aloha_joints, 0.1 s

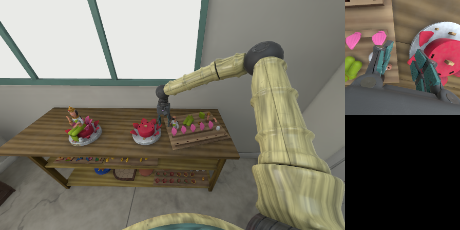R joints 119 33 44 98 -64 -61 -108, 772 -187 124, -4 1 -100, 41 91 0, 51. Torso joints 639. Base. Head -19 38. Camera 132 -29 700, 75 -25 -61, -32 -95 0
[2.081, 0.576, 0.761, 1.711, -1.121, -1.063, -1.890, 0.46, 0.639, 0.000, 0.000, 0.000, -0.329, 0.660]

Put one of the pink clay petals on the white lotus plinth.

[2.084, 0.646, 0.758, 1.729, -1.153, -1.093, -2.125, 0.46, 0.639, 0.000, 0.000, 0.000, -0.328, 0.660]
